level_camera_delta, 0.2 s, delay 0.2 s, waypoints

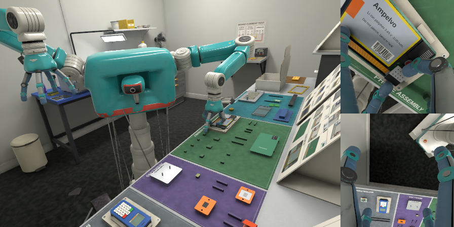R -399 159 606, 1 100 -1, 96 0 29, 126, tips 0 -73 123, 72 0 123, 0 72 123, -72 0 123. L 177 427 852, -1 100 1, 80 1 -60, 23, tips 0 18 111, 84 0 117, 0 -18 111, -83 0 118. Base. Camera 447, -3 39 92, 100 7 0

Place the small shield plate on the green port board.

R500499499501500501500m500500500 L501504500500500501493t500497499i500500500m500503498r500500500 B500500500
